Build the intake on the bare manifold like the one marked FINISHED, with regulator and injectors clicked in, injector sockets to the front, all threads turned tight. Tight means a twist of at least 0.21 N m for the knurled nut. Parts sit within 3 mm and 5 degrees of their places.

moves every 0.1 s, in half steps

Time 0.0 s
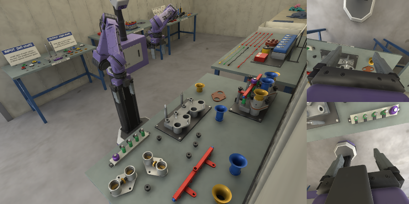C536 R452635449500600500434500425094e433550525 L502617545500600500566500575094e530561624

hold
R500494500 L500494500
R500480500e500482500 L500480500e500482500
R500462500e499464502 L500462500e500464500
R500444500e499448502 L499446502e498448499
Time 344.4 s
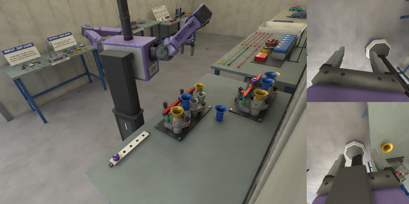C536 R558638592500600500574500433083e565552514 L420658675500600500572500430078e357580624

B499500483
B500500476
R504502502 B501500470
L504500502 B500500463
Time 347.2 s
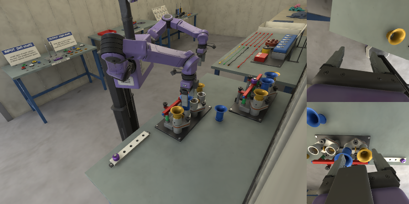C536 R536637434500600500451500413083e458552409 L587657586500600500448500414078e526580635

R500500500 B500500430
B500500434
B500500439
R501500503 B500500444
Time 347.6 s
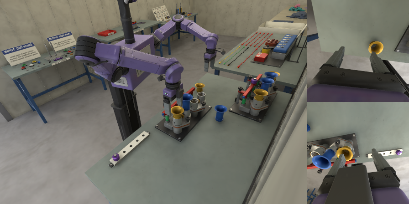C536 R514637417500600500433500426083e436552409 L596657555500600500431500428078e546580618

L499500502 B500500450
B500500456
B500500461
B500500467
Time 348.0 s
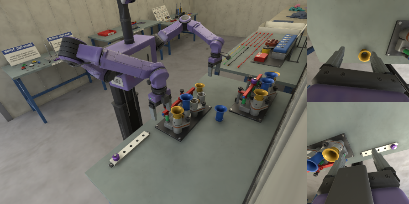C536 R499638409500600500424500435083e421552412 L599657535500600500422500437078e557580604

B500500473
L501500503 B500500481
R502500501 B500500487
L500500504
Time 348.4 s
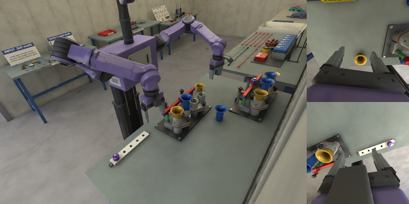C536 R492638406500600500420500440083e414552414 L599657526500600500418500442078e561580598

R504498502
hold
hold
hold
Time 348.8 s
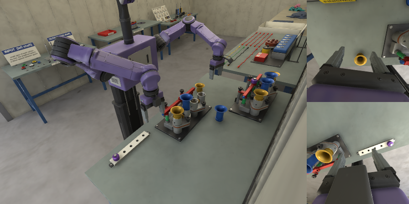C536 R492637406500600500420500440083e414552414 L599657526500600500418500442078e561581598

hold
L482512513
L464526528500498500512
L439548549500494500500
L423562563500492500500
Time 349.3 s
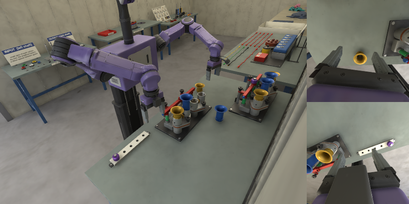C536 R492637406500600500420500440083e414552414 L594661530500600500419500441090e559585604

L411574563
L413578560500494500500e425664580
L430574546e429636555
L452564538
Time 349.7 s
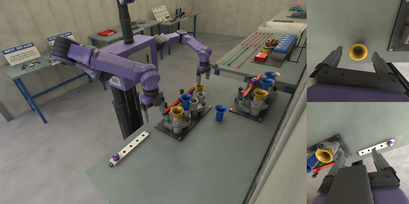C536 R492637406500600500420500440083e414552414 L581673539500600499421500439090e547610618

L476538519503498499500
L489518508
hold
hold
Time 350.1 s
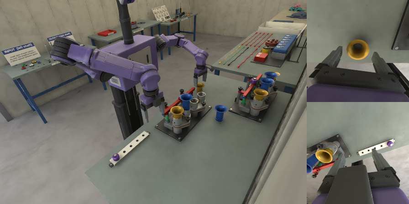C536 R492637406500600500420500440083e414552414 L576679543501600500422501438090e544615620

hold
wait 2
L502502501
hold
hold
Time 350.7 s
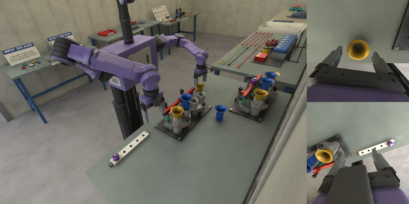C536 R492637406500600500420500440083e414552414 L577679543500600501422501438090e544615620

hold
L500512500497500501500
L498524499
L498536499
L501538498
